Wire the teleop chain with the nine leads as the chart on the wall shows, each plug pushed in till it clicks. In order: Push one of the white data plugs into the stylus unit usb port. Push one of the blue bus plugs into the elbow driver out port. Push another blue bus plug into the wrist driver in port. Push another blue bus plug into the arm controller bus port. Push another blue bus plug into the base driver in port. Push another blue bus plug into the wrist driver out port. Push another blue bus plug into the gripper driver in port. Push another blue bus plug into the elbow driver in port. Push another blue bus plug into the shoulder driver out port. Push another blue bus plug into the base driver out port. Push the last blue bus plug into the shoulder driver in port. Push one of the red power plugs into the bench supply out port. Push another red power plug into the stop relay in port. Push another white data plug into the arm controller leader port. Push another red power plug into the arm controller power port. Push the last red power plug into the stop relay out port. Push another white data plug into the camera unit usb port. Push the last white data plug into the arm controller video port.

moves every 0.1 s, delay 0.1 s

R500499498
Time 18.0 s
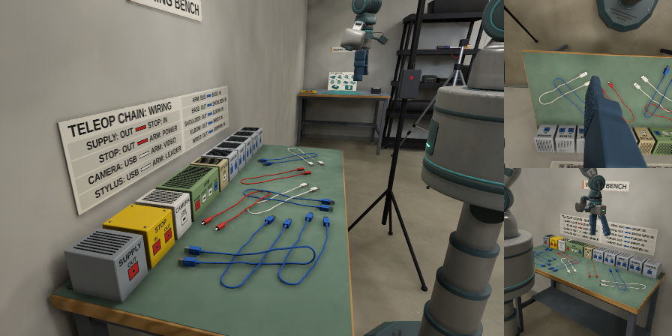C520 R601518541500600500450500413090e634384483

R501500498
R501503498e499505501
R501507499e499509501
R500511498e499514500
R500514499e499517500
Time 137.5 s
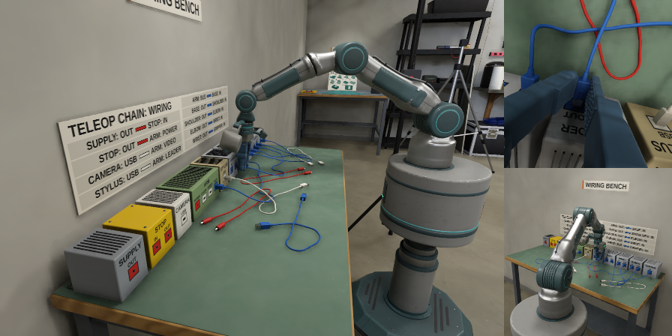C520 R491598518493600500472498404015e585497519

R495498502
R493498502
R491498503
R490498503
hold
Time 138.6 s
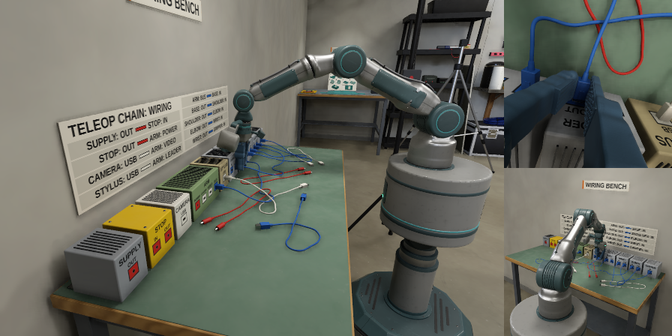C520 R489598518493600500471498404016e583500520

hold
hold
hold
hold
R504499500
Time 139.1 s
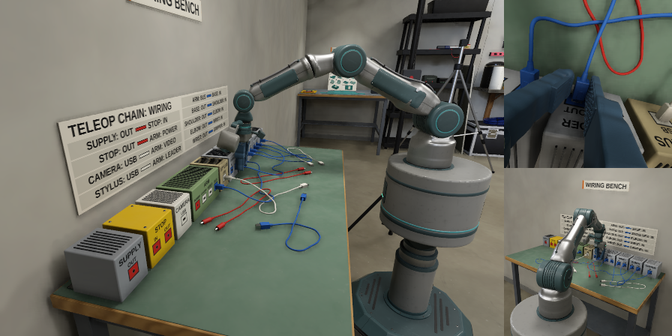C520 R489598518493600500472498404020e583499519

R507500499500500500480
hold
hold
hold
hold
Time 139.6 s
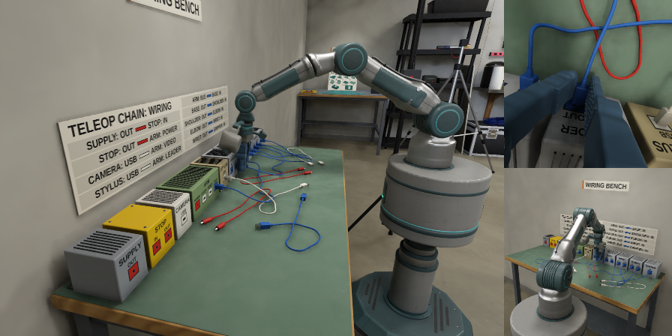C520 R491599517493600500472498404015e584498519

hold
R500498500
R498498501
R495498501
R493499502
R492499502
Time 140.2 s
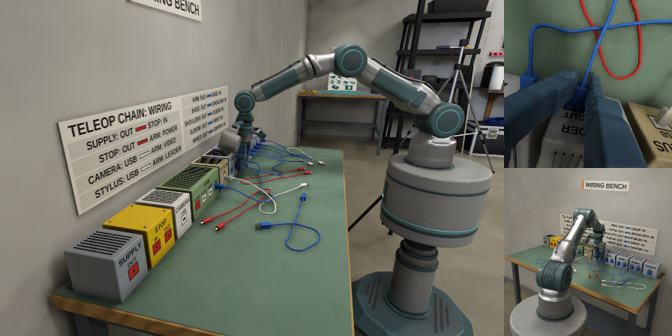C520 R491599518494600500471498404015e583500519

hold
hold
R498498500
R500498500500499501514
R501498500500499501507
hold
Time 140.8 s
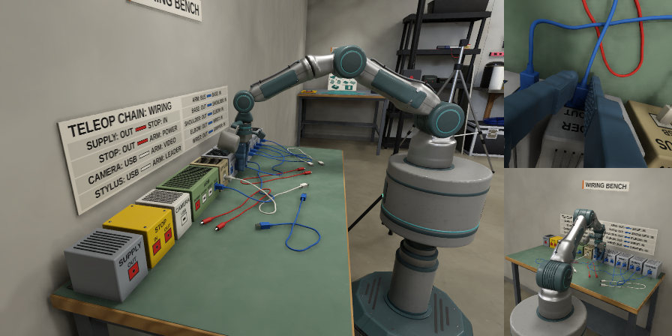C520 R490599518494600500472498404023e583500519

R502498500
R502495500
R504481499
R508466496500502500500
R517462487499510501500
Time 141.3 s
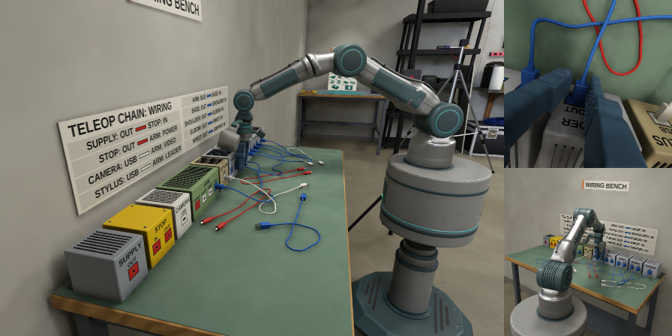C520 R490594517493600500472498404022e586495519

R526469477497519501505
R533483469495528501500
R536496465495533501506
R537503463495535502500
R537503463495535503500
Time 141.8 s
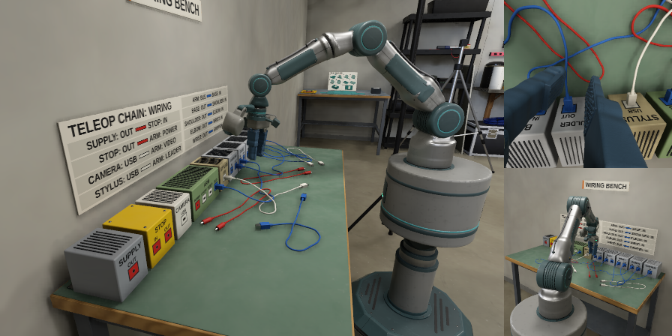C520 R505585502490599497432491427030e600478512

R538502463495535503500
R538502464495535504505
R537503464496535505500
R537503464497536505503
R537503464498536505500
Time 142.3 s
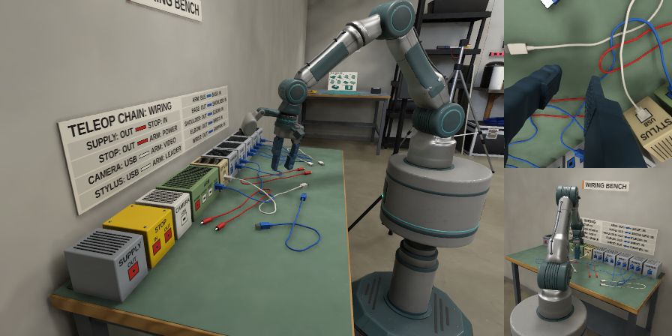C520 R522587484481598498404481478035e611469505

R536506466499534505500
R530515472500528504500
R522523480500521502500
R511517490499511501500
R504505498
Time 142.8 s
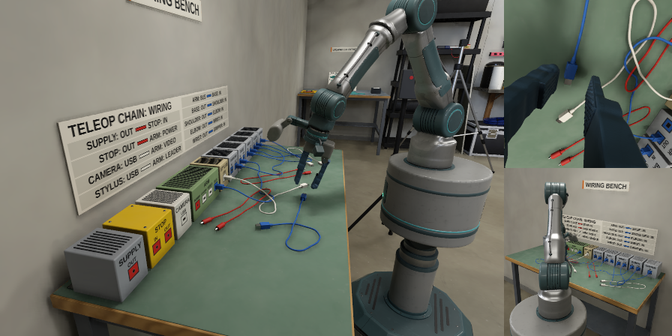C520 R539595467475596510410473534038e618467493

R502498501500500500500
hold
hold
R499509499500499500486
R497518498500497500500
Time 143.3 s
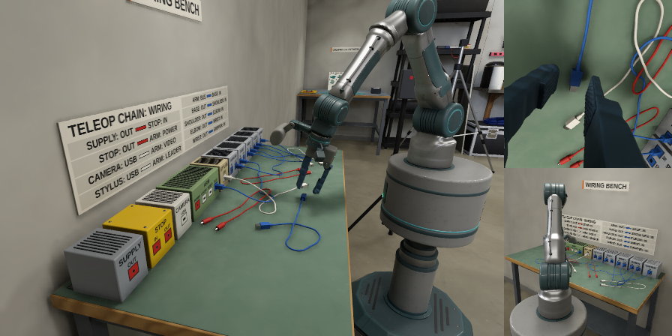C520 R539595467475596510410473535038e618467492

R498519498
R500513499
R502508500
R501506500500500500495
R501504500
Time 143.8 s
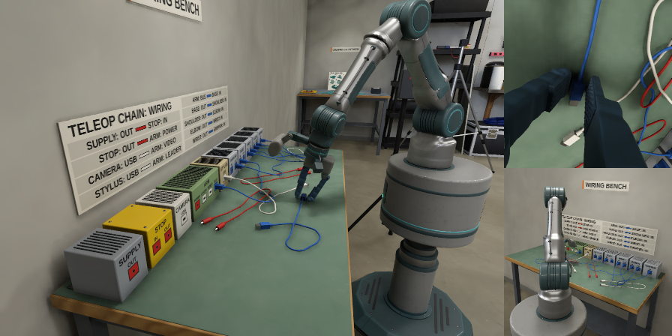C520 R538604466474596509409473532024e613472490

R502503500
R502502500
R502502500
hold
R502502500500500500482
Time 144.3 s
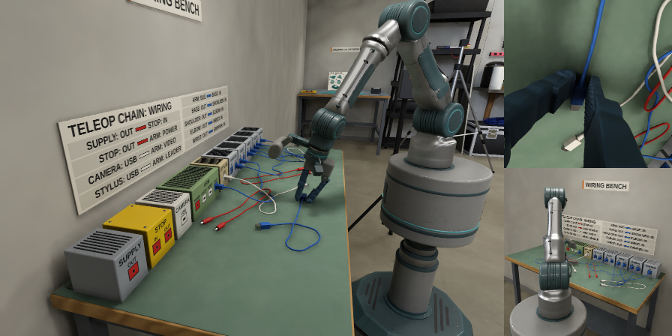C520 R539606466475596509409473532018e612473489

hold
hold
hold
hold
hold
R501483501
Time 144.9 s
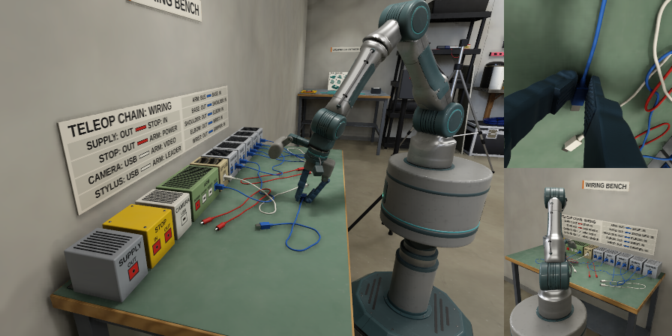C520 R539606466474596509409473532016e612473489

R500464503500498500500
R497454513500492500500
R493459525500485500500
R487474536500477500500
R484487544500472500500
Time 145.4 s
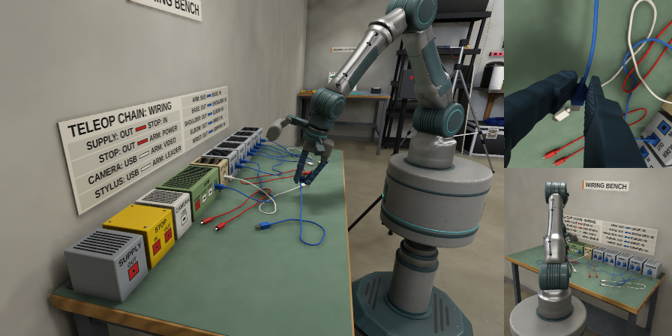C520 R537590471474596506406473521016e620465497

R483495547500470500500
R484496548500469500500
R484497547500469501500
R484499548500468501500
R483500550501467501500
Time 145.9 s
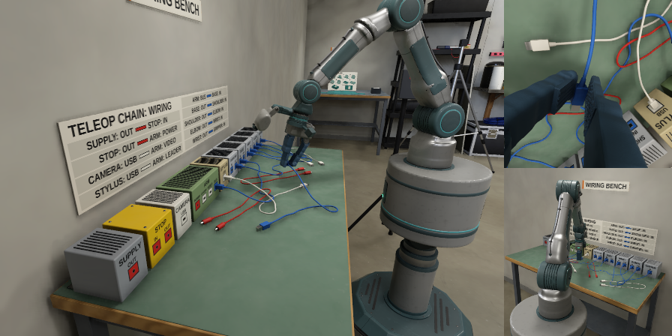C520 R527587498475596490411473464016e616464515

R482501554501465500500
R481502557501463500500
R481505557500463501500
R480507554500465501500
R478510544501473500500
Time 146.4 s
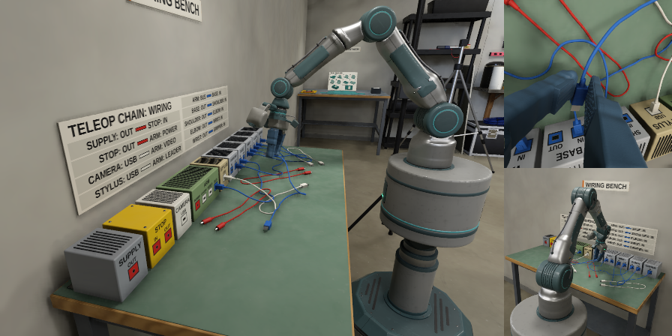C520 R518588525485596478447473420016e606472529

R476515531501483500500
R476517519501491501500
R479516511
R487510505
hold
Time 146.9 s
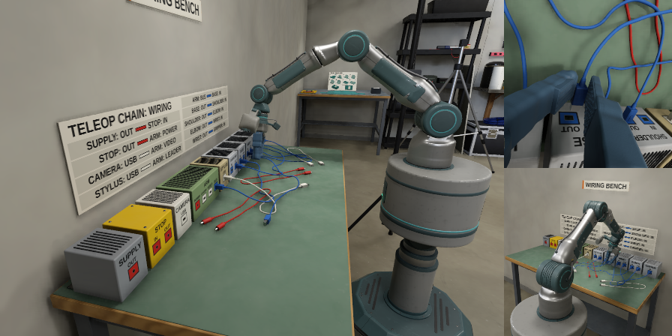C520 R504597541492596475473473407016e592489539

R500498500500500501500
hold
hold
hold
R501498500500499500500
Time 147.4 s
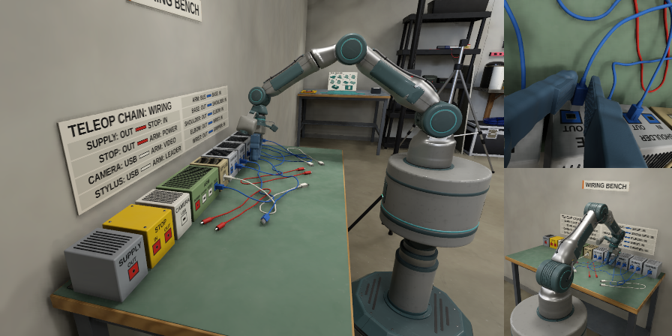C520 R504598541491596475473473407016e592490539

hold
hold
R501499501
R499499502
R497498503
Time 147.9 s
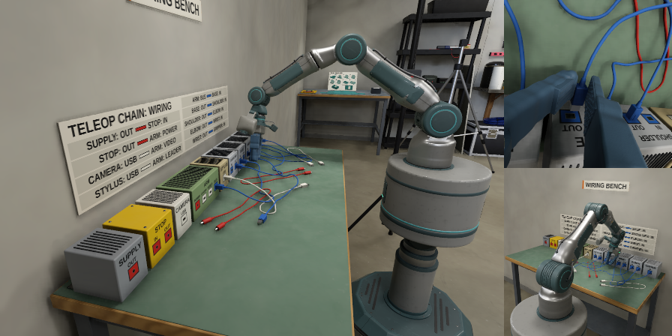C520 R503598541492596475474473407016e591490539

R496498503
R496499503
R496499502
R496498502
R495498502
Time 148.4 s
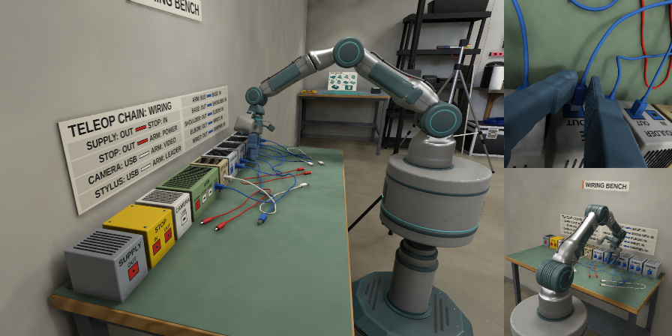C520 R501598542492596475474473407016e590493540

R495498502
R495498502
R494498502
R493498502
hold
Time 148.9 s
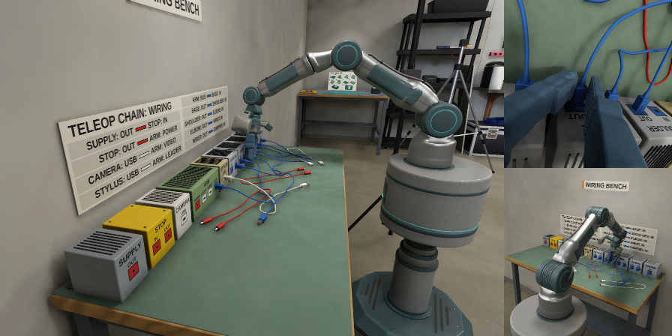C520 R498598543492596474474473407016e588496540

hold
hold
R499498501
R500499500500500501514
R501498500500500501507
hold
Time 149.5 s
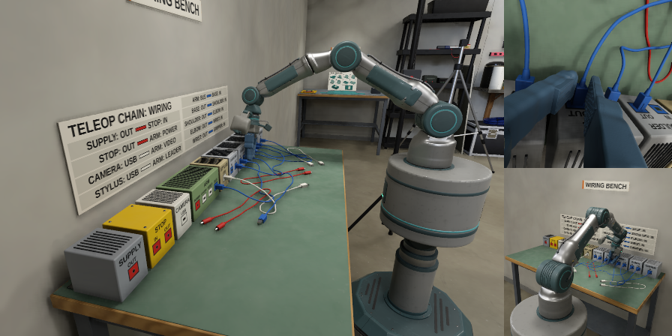C520 R498598543492596474474473407016e588495540

hold
R502496501
R504484500
R506472498
R512466496
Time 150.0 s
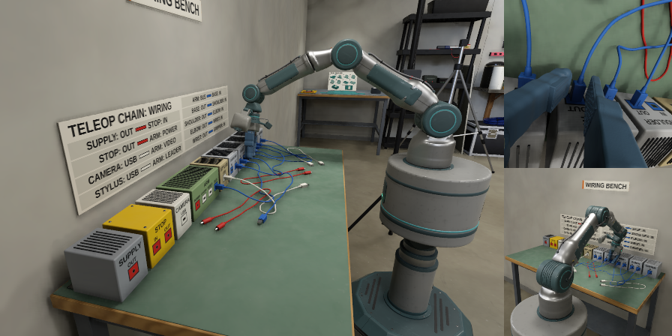C520 R498592543491596475474473407023e590492540

R520470494
R530480492
R535489490
R524495494
R509498498
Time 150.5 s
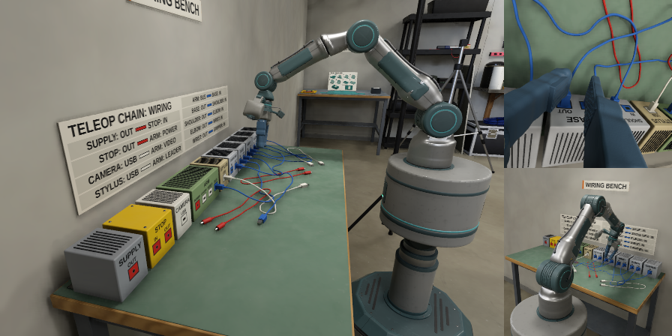C520 R511583539491596475474473407023e601478537

hold
hold
hold
B499504500
B498512500
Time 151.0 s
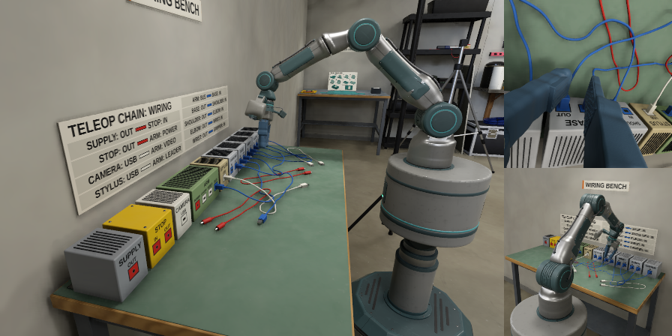C520 R511583538492596474474473407023e601478537

B496521500
B494529500
B492536500
B491544500
B490551500
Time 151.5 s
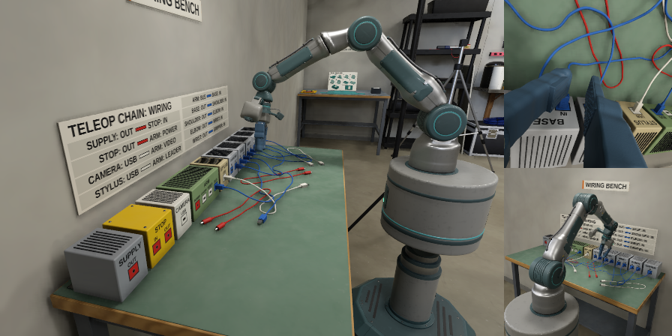C520 R507583525491596474474473407023e597478525

B489556500
B487561500
B487565500
B486568500
B486569500
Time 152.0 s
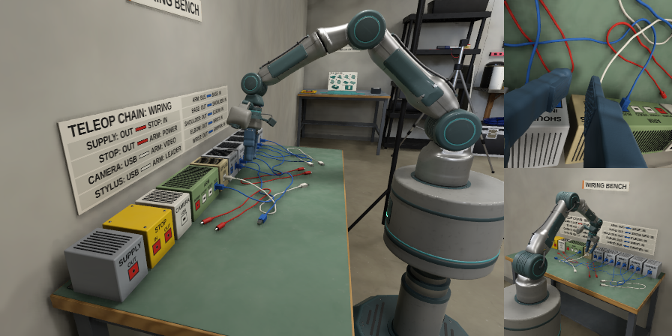C520 R496583494491596474474473407023e587478495

B486570500
B486569500
B486567500
B487564500
B488561500
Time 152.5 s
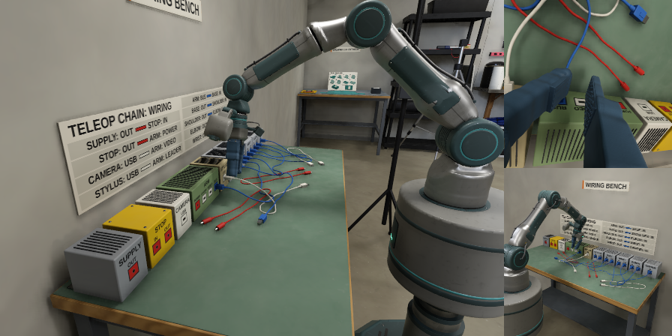C520 R483583455492596475474473407023e572478453

B489556500
B490550500
B491544500
B492537500
B494529500
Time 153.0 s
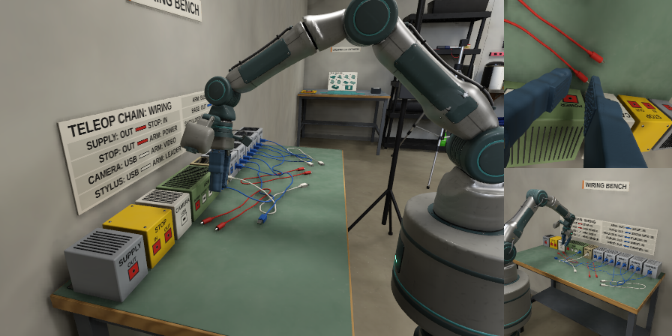C520 R475583432492596475474473407023e565478432

B496520500
B498511500
hold
hold
hold
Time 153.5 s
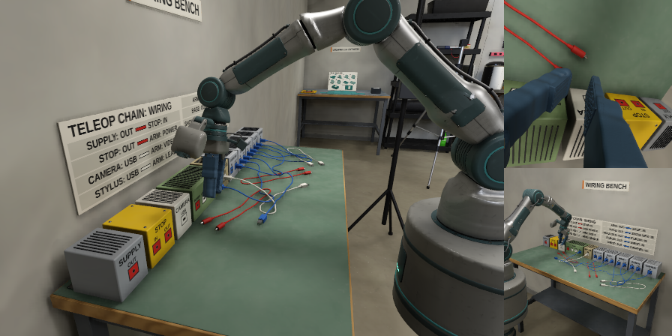C520 R472583425492596475474473407023e562478422

hold
R514500503500486500503
R528502507500471500506
R533503508500465500500
R532503508500465499503
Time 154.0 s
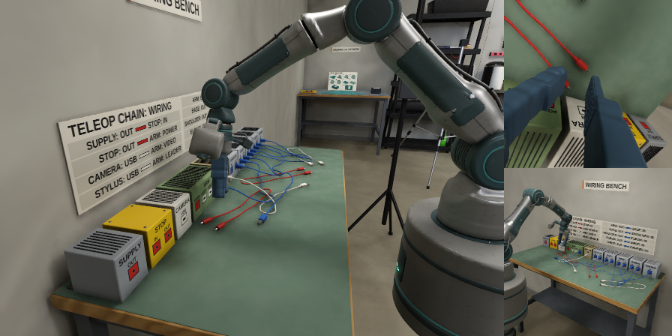C520 R479584426498596473500473404029e563477423

R532503508500465499500
R533503508500465499503
R533503509500466499500
R533503509500466499503
R532504509501465499500
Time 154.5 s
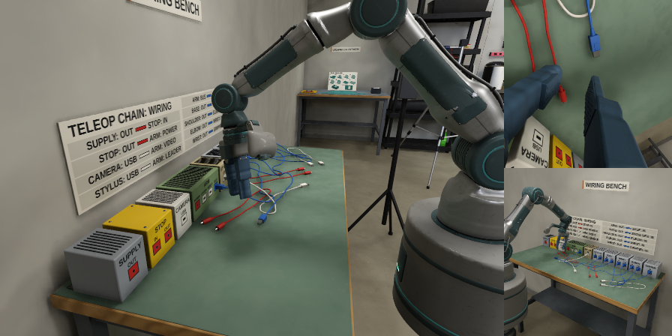C520 R498587431517596479563473428038e566474424

R531508509501466499500
R527516508501471499500
R521522506501477499500
R513515503501486499500
R505505501
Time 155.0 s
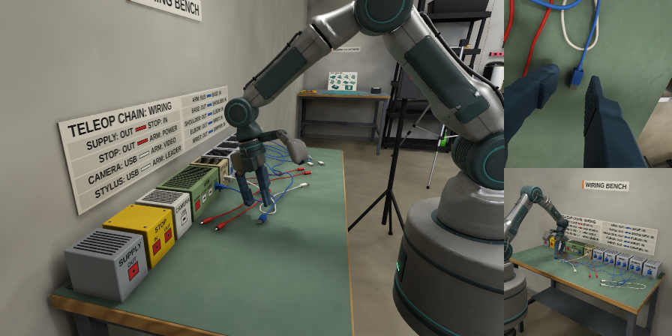C520 R510595434525596490590473465038e567473423

hold
hold
R502509500500505500486
R503518499500509500500
R503519499500507500500
